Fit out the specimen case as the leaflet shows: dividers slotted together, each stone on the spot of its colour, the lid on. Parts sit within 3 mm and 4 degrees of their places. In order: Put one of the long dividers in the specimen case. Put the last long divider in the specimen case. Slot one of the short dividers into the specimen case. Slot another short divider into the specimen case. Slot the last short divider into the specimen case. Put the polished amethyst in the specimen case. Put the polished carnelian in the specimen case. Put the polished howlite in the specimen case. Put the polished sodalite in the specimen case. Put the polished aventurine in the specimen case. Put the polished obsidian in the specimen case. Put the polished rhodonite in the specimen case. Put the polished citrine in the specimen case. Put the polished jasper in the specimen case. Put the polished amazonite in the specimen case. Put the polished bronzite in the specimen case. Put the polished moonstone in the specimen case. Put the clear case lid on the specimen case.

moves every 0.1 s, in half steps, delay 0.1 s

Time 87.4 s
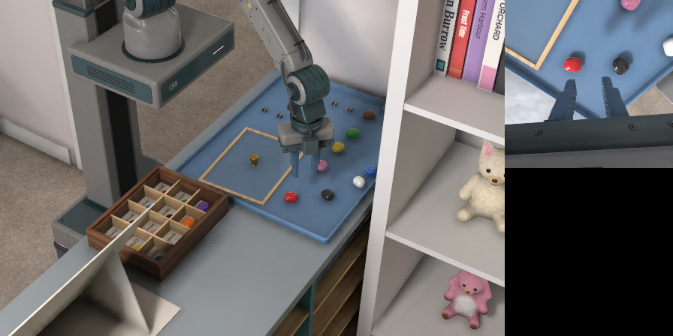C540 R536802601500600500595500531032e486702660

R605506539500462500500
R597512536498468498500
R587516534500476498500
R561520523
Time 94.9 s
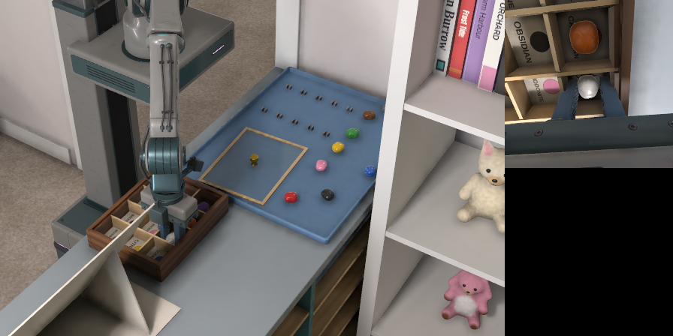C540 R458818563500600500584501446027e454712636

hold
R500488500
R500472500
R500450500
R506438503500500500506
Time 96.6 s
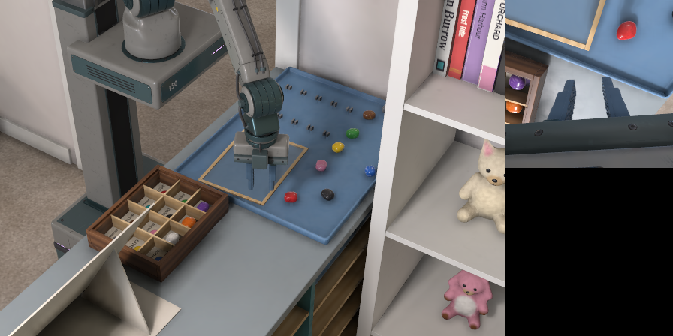C540 R512802591500600500600500499033e475697656

R600500553502468500500
R602500553502468498500
R601500551500468498500
R601500551498468500500
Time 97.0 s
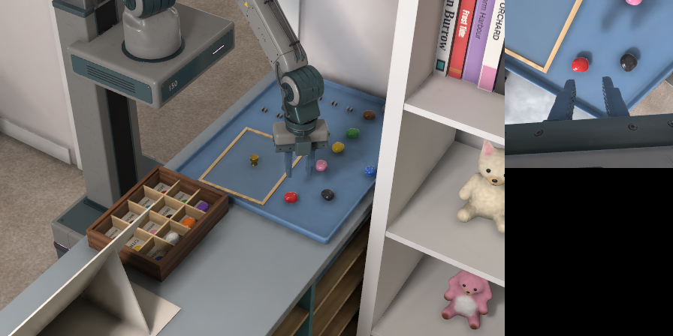C540 R530802600500600500598500519033e484699660

R600500553500468500500
R602502553500468500500
R600504553500468500500
R598506552500470498500
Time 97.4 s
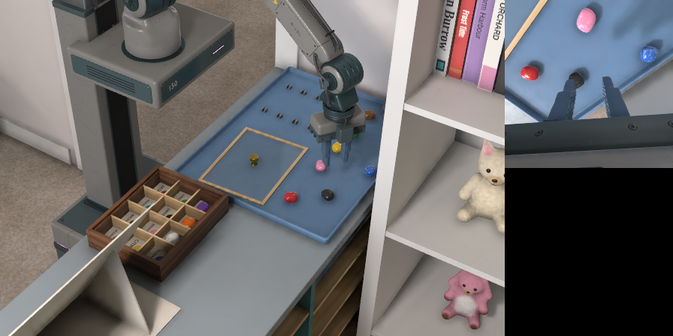C540 R550802611499600500591500540033e493704664

R591512547500476498500
R576516538500486500500
R554520528500492500500
R530520515
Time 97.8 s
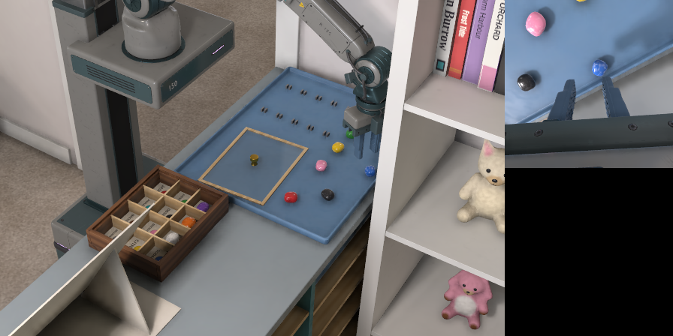C540 R566805619499600500586500551033e502712667

R511512506
hold
R500500500
hold
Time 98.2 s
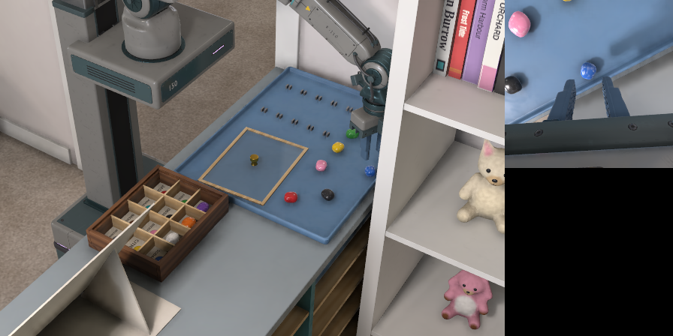C540 R568807620500600500586500552033e503713667

R498502500500500500503
R500516500500498500500
R500534498
R500552498500496500500
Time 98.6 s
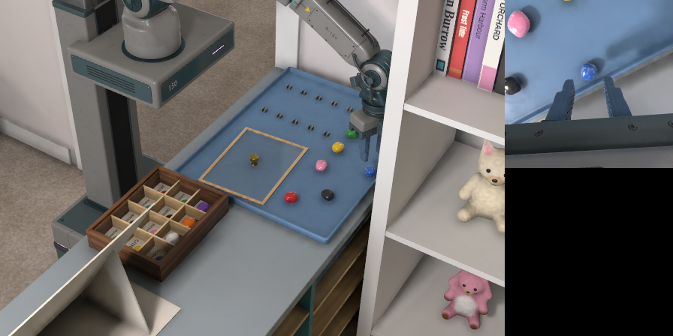C540 R568810620500600500585500553036e503714666

R500556498
R500550500
R500534500
R498518500
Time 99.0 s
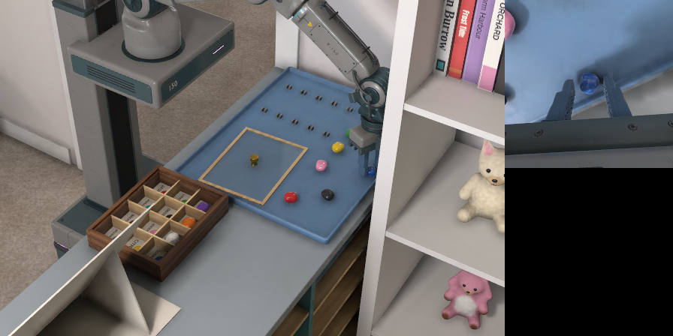C540 R568821619500600500584500554036e505720665

hold
hold
R500500500500498500486
hold
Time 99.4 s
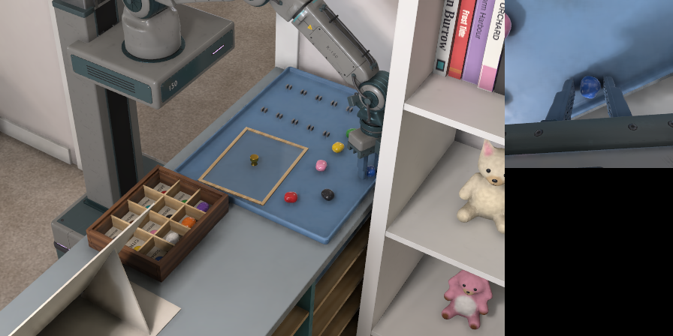C540 R567821619500600500584500554030e505720665

R500500500500500500500
R500500500500500500496
hold
R500500500500500500500
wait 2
R500494500
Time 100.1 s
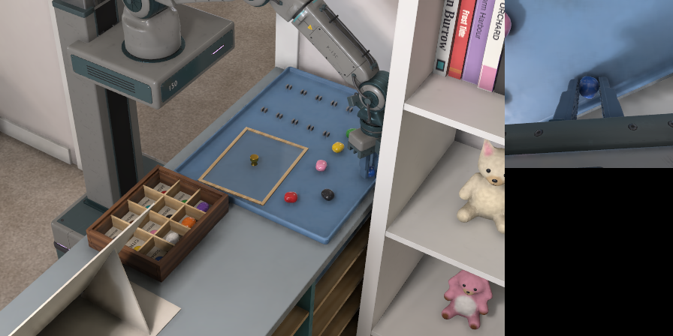C540 R567821619500600500584500554024e505720664

R500488500
R500478500
R496468499
R481446491500504500500
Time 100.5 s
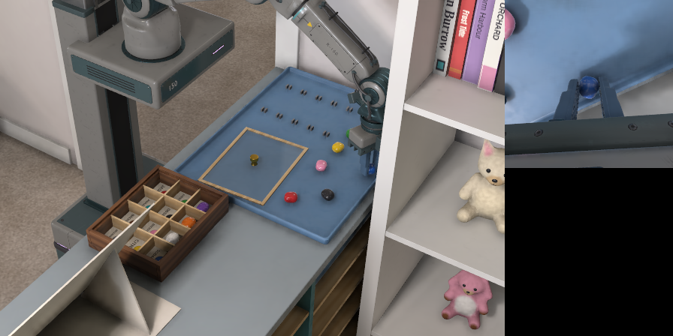C540 R567817619500600500584500554024e504718665

R461428479500510500500
R436430462500516500500
R415452450500524500500e444450482
R403474442502528500500
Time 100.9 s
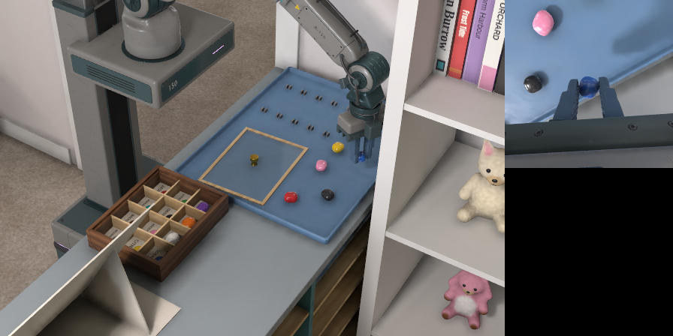C540 R556805613500600500589500545024e496707664

R399484441502530500500
R399492441500530500500
R399498441500530502500
R399500441500530502500
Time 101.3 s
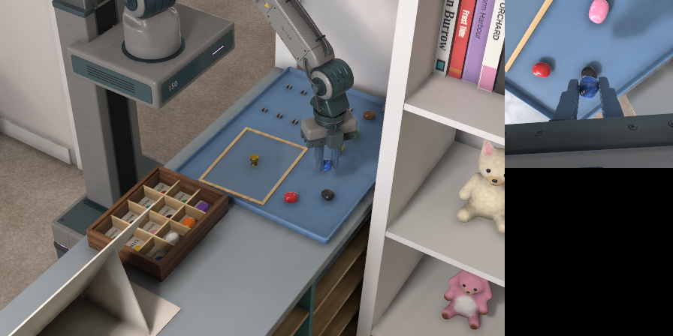C540 R532803599500600500597500522024e485701659

R399500441500530500500
R399498441500530500500
R397500441500532500500
R399500441500530502500
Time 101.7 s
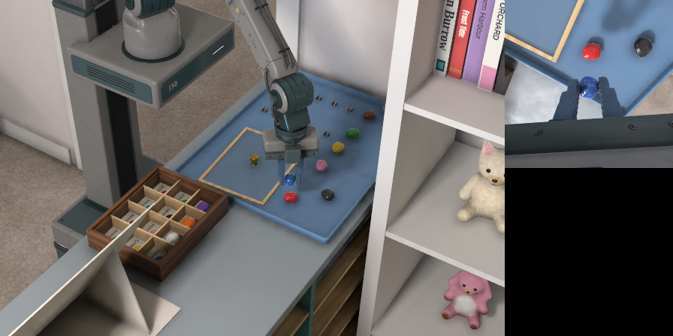C540 R515802589500600500600500503024e477700655

R399500441500530502500
R399500441500530500500
R399500441500530500500
R399500441500530500500
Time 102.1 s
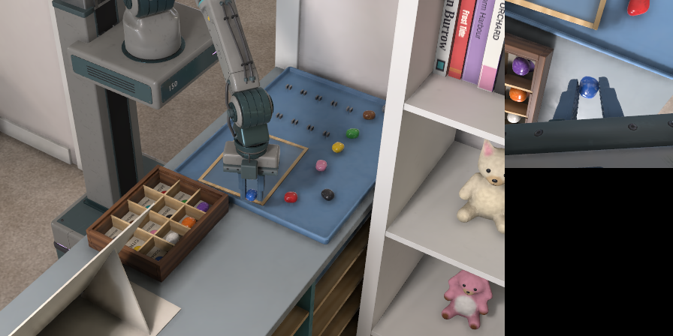C540 R494803577500600500598500482024e469701649

R399500441500530500500
R399500441500530500500
R397502441500532500500
R399502441500530502500
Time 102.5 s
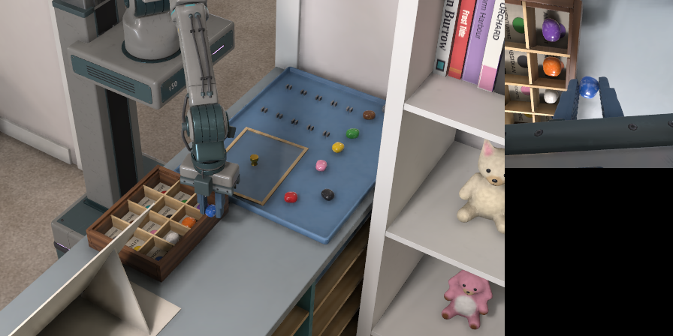C540 R473803564500600501592500461024e460706642

R401506442500528502500
R408508447498520500500
R419512453498514500500
R441514467
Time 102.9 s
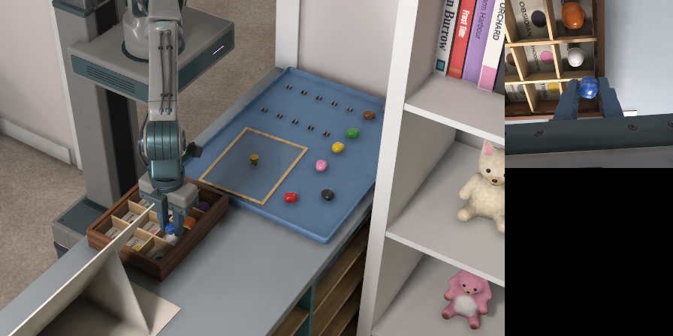C540 R455804553500600500585500447024e452714635

R467516482
R487510492500500500500
hold
hold
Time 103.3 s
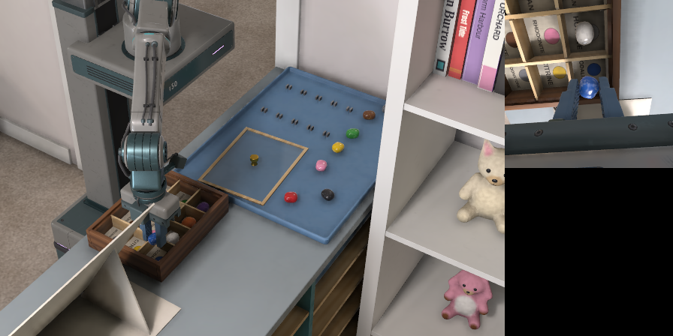C540 R450806551500600500585500447024e449717633

hold
hold
R500508500
R502520500
R502532500
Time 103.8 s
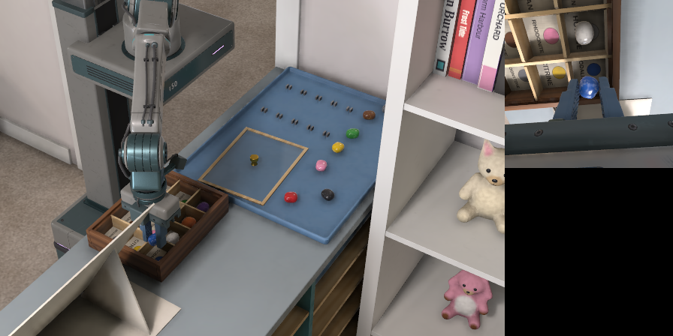C540 R450808551500600500585500447024e449718633

R502540500
R500540500
R498536500
R498526502
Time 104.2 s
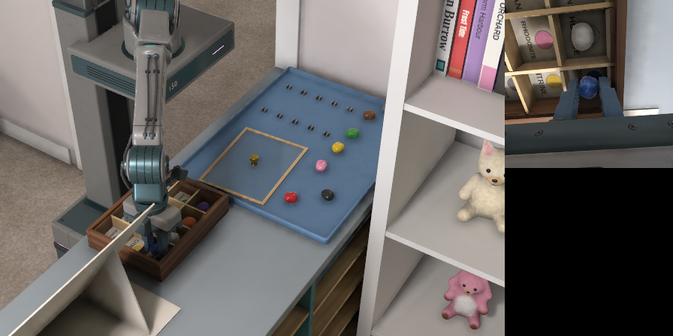C540 R450816551500600500585501447024e450722631

R500518500
hold
hold
hold
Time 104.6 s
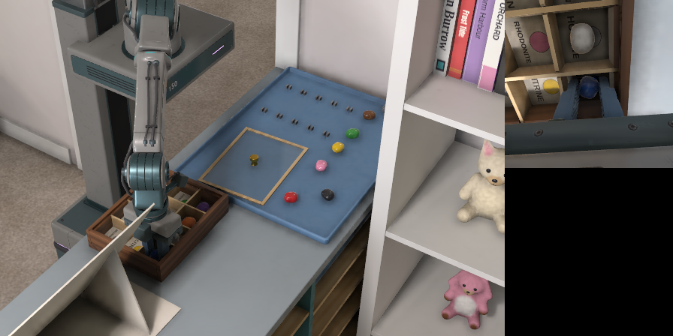C540 R450818551500600500585500447024e450723631

hold
R500500502500500500510
R500500502500500500503
hold
hold
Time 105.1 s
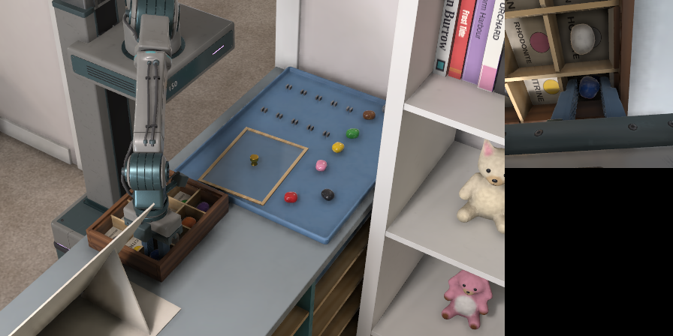C540 R450818551500600500585500447027e450723631

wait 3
R500488500
R500472500
R500450500
R504438503500500500506
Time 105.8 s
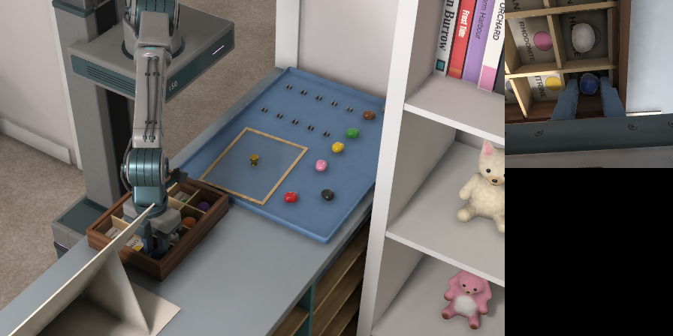C540 R450811551500600500585500447027e450720632

R526440525500502500500
R554452550500506500500
R577468569500510500500
R584482576500516500500
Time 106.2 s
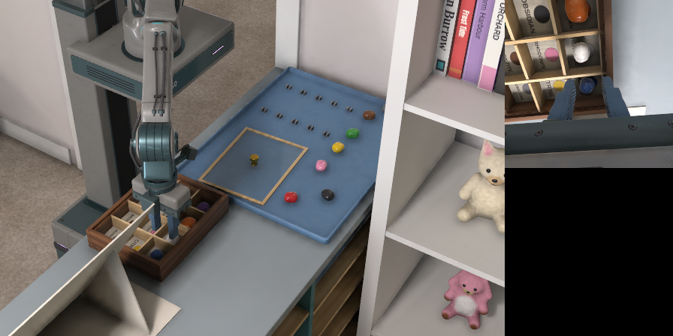C540 R462803561500600500582500442033e455708639

R584492578502520500500
R585496580502522500500
R585498580500524500500
R587498581500524500500
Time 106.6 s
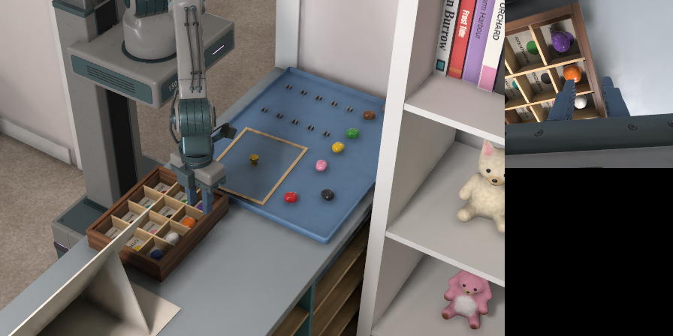C540 R479802578500600500571500430033e466698650

R585498580500522500500
R585500580502522500500
R585500580502522498500
R586500578500522498500e536478549
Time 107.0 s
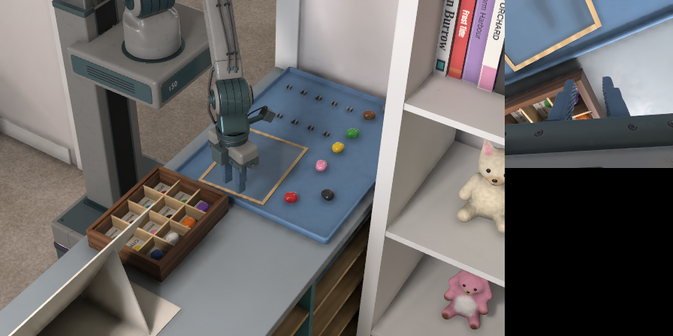C540 R494802592500600500561500421033e475692661

R585500580500522500500e536482549
R585500580500522500500
R585500580500522500500
R586500578500524500500
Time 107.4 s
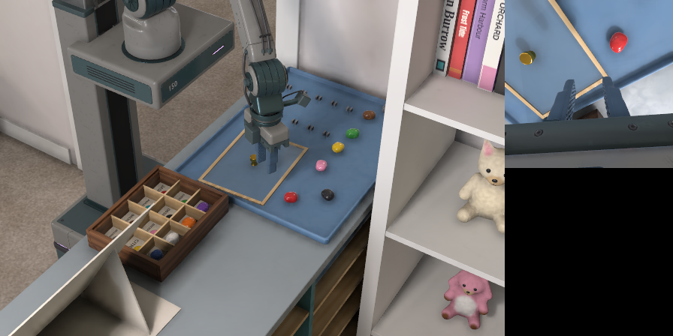C540 R511802608500600500548500412033e483689671

R585498580502524500500
R585500580502522500500
R585500580500522500500
R585500580500522500500
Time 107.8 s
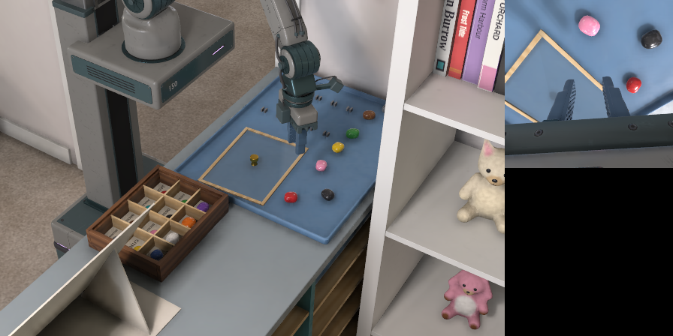C540 R531802627500600500530500405033e491689682

R585500580500522498500
R586502578500522498500
R586504578500522500500
R584506578500520500500
